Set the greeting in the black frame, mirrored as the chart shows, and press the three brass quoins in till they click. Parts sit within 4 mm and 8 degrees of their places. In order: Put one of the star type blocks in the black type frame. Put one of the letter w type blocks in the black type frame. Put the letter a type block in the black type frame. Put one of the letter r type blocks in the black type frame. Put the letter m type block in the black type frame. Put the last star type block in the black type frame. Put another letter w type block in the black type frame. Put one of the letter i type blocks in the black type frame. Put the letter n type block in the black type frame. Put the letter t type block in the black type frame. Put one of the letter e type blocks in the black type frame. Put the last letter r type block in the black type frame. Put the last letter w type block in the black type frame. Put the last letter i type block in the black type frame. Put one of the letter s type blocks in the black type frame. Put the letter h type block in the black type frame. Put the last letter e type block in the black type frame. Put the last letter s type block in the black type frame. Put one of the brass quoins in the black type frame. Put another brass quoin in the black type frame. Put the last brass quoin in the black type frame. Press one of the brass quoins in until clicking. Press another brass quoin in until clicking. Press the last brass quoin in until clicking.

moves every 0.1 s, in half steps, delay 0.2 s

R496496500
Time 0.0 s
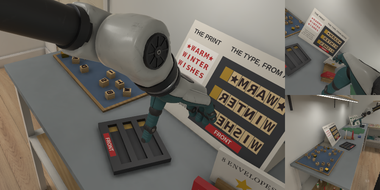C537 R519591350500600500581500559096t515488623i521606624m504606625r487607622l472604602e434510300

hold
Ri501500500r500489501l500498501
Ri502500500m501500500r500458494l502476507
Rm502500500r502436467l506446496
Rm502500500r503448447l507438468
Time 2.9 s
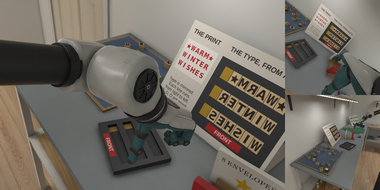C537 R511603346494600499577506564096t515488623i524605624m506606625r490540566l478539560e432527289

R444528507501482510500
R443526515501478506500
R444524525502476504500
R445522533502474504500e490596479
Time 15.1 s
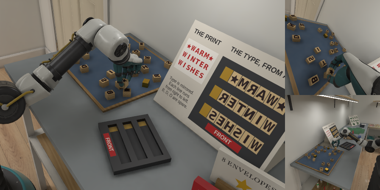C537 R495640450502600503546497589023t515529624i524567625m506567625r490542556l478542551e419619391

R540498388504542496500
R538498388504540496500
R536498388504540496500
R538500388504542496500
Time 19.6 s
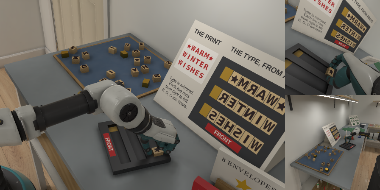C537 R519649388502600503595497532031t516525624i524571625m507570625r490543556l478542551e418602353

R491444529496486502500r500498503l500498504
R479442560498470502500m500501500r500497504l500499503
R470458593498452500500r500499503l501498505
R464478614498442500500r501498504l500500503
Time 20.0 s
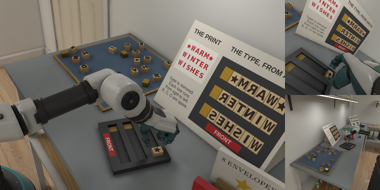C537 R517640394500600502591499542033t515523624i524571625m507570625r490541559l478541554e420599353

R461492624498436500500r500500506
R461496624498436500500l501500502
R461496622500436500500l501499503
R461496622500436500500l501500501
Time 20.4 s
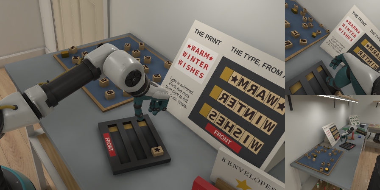C537 R510638418500600500565500576033t515523624i524571625m507571625r490540565l478540557e424607368

R461494624500436500500l500500501
R460496620500438500500l500499501
R465496603500446500500l500499501
R473496581500458500500
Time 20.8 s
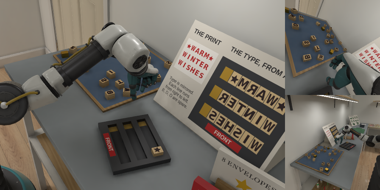C537 R502638444500600500524500597033t515523624i524571625m507571625r490541566l478540559e427610392

R482494548500474500500
R490496523502486500500
hold
R498496500
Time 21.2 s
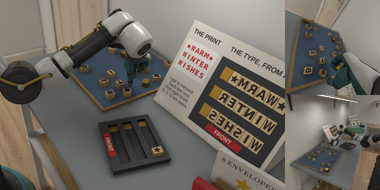C537 R498638456500600500502500600033t515523624i524571625m507571625r490541566l478539559e429608404

hold
hold
R486518499498500498500t500502500i499499500
R478540498t500507499i499496500m500498500r500500499l501500499
R482548498t500502500i500499500m500499500r500499500l501500500
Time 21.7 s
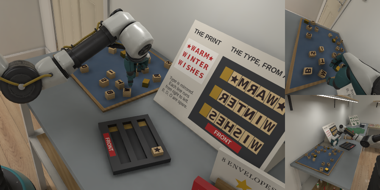C537 R498638456500600500502500600033t515523624i524571625m507571625r490541566l478539559e428609404

R492540499t500506499i500496499m500497499r500500499l501500499
R496526500t499500500i500499500m499500500r500500501l500500501
R496512502t500505499i500496499m500497499r500500499l500500499
Rt500497501i500501501m500500501r500500501l500500501
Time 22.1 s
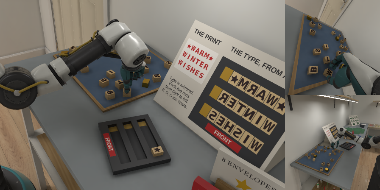C537 R496648455500600500502500600025t516528624i524568625m507569624r490540565l479539559e425613403

hold
hold
hold
Rt500505500i500493500m500495500
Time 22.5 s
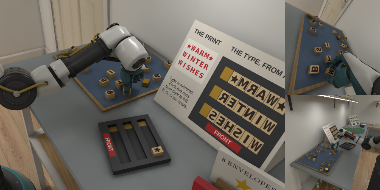C537 R495649456500600500502500600028t515526624i524569626m506569625r490540566l479539560e425613403

hold
Rt500505500i500493499m500495500
Rt499500500i500497499m500495500
Rt500503499i500497499m500499499
Rt501509498i499495499m500498499r500500498l500500499
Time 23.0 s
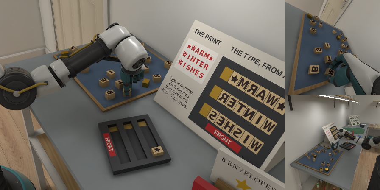C537 R495649456500600500502500600019t515529625i524562626m506564626r490540566l479539560e425613403

Rt502515496i499493499m500496498r500500497l501500497
Rt502516496i499492498m499494498
R498494500i499491497m499493497r500500497l501501497
R498478500r500500497l501500497
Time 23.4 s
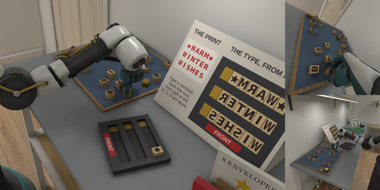C537 R496649456500600500502500600017t515530624i524562626m507563625r490540564l479539557e425613403

R498462498
R498452496500504500500t501515495m500494498r500500497l500500498
R499456494500510500500
R503470484500524500500r500501497l500500498
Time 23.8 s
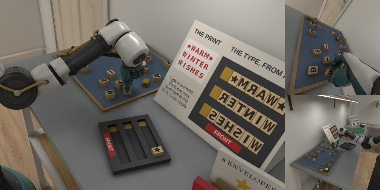C537 R496643455500600500503500600017t515530625i524561626m506563625r490540561l479539554e426612402

R508486471500542500500
R512496457500560502500t502515496r500501498l500501498
R515498446502574502500
R517498444502580500500
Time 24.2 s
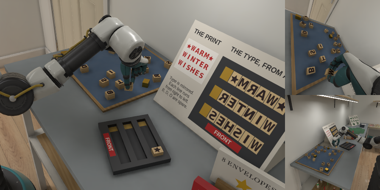C537 R498640450500600500531501595017t515530624i524561626m506563625r490541558l479539552e424615395

R517496442500582500500r500501499l500501499
R517496444500584502500
R517498444502584502500
R517498444504582500500r499501499l500501500
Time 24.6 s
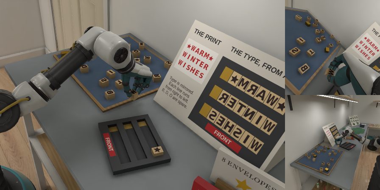C537 R502640437499600501578500562017t515530624i524561626m506563625r490542557l478541551e418619386

R517498442502582500500
R517498442502582502500
R517500442504582502500
R517500442504584500500
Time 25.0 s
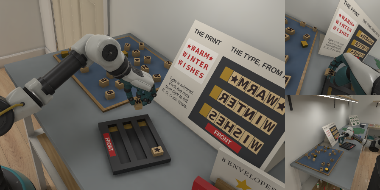C537 R506640426500600504600500508017t515530624i524561626m506563625r490543556l478542551e416621385

R517500442504584500500
R515500444504582498500
R515502444504582498500
R515502444504582498500t503515496
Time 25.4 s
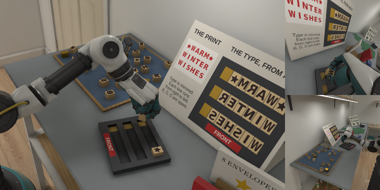C537 R510640414504600507587500451017t515530624i524561626m506563625r490543556l478542551e417620390

R515500446504580496500
R512500453504570496500
R509500463502554496500
R504498478500534496500
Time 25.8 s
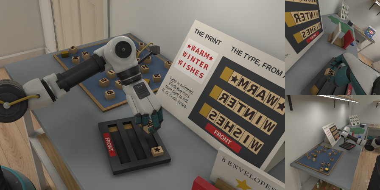C537 R514642402511599506547501412017t516530624i524561626m506563625r490543556l478542551e423616396

R501498490500518498500
R498496496
hold
hold
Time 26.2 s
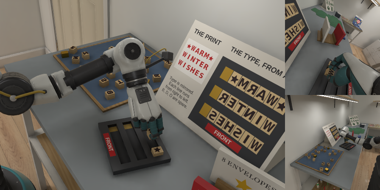C537 R515642399513599505532500405017t516530624i524561626m506563625r490543556l478542551e425613399

hold
R496510500502506498500
R496522498504512496500
R496524498502510498500
R496516498
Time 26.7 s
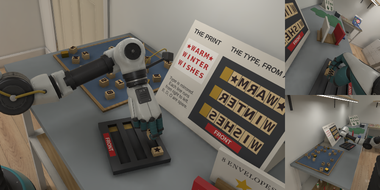C537 R515644399514599505530501404017t516530624i524561626m506563625r490543556l478542551e424614399

R492506499
R490500499500500502500
R498500500495500514500
R506504501492500525500
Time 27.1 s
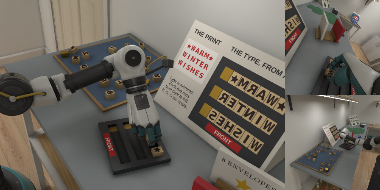C537 R514647399515599505526501404017t516530624i524561626m506563625r490543556l478542551e424615399

R504506504494500521500
R500504502
hold
hold
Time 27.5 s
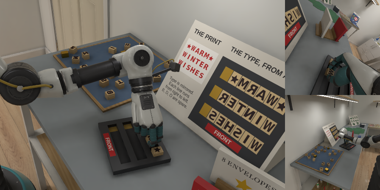C537 R515649399502600501526501404017t516530625i524561626m506563625r490543556l478542551e428609405

hold
hold
Rt501508498i499495499m500497499
Rt499500500i500499500m500499500
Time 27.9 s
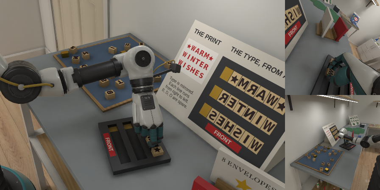C537 R515649399502600501526501404017t516530625i524561626m506563625r490543556l478542551e428609405

Rt500498500i500502500m500502500
Rt500496500i500504500m500504500
Rt500495500i500508500m500506500r500499502l500499501
Ri499506499m500507500r501497503l501498505
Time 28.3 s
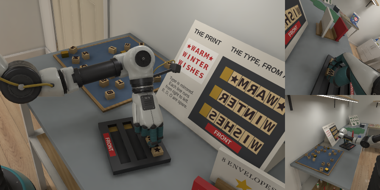C537 R515649399502600501526501404021t516528625i525563626m506564625r490543556l478542551e428609405

R498498500t499499500m500507501r500498506l500499503
R498498500i499500500r500499504l501499506
R498488500m500505501r500500503l501499504
R498472500r500500502
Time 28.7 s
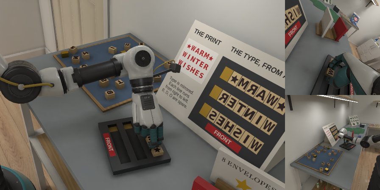C537 R515649399502600501526501404030t515524625i524569625m506569625r490540560l478540555e428609405

R495454516498492502500r500500502
R488440545498476502500m500497500r500500502l500500502
R481448580498458500500m500496500r500500502
R475470607498444500500m500496500r500500502l500500501
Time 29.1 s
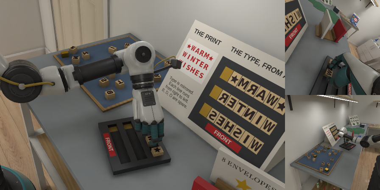C537 R515643401501600501530500405031t515525625i523569626m506573625r490540563l479539558e428609406

R473490623498436502500
R473498627498432502500
R475498625500432500500
R473496625502432500500
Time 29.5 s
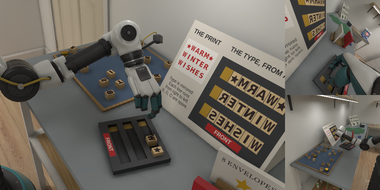C537 R510638424500600499566500425029t515525625i523569626m506569625r490540566l478539560e421615415

R473496623502434500500
R473498625500434500500
R473498625500434500500
R473498627502432500500
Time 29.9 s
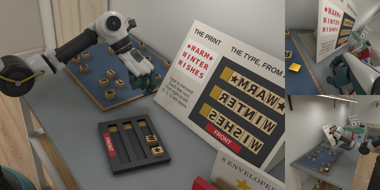C537 R505638449500600499593500464029t515525625i523569626m506569625r490540566l478539560e414617426

R477496606502442500500
R483496578502458500500
R488496545500474500500
R494496519
